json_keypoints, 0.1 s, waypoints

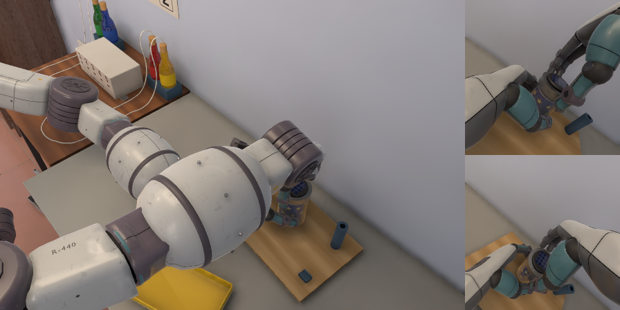R 923 -403 128, 0 0 -100, 85 53 0, 82, tips 21 7 153, 33 109 155, 9 110 155. L 923 -410 51, 71 -56 -43, -62 -79 1, 57, tips 23 -24 153, 30 -100 155, 6 -103 154. Camera 588 -840 809, 26 62 -74, 92 -39 0
{"right": {"points": [923.2, -403.4, 247.8, 880.2, -430.5, 127.7, 966.8, -376.3, 127.9], "thumb": [21.4, 6.9, 153.4], "index": [33.3, 109.0, 155.1], "middle": [8.8, 109.7, 154.5]}, "left": {"points": [838.2, -342.9, 102.2, 899.4, -440.7, 51.4, 946.8, -380.2, 50.4], "thumb": [22.7, -24.3, 153.1], "index": [29.8, -99.8, 154.5], "middle": [6.4, -103.4, 154.4]}}

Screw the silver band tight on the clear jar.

{"right": {"points": [924.1, -405.2, 247.8, 890.4, -442.8, 127.5, 956.8, -364.9, 128.2], "thumb": [21.4, 6.7, 153.4], "index": [33.3, 108.9, 155.1], "middle": [8.9, 109.8, 154.5]}, "left": {"points": [838.1, -343.3, 102.5, 903.6, -435.1, 51.2, 942.0, -386.4, 50.5], "thumb": [24.7, -47.5, 148.0], "index": [29.8, -83.2, 152.7], "middle": [6.0, -95.6, 153.5]}}
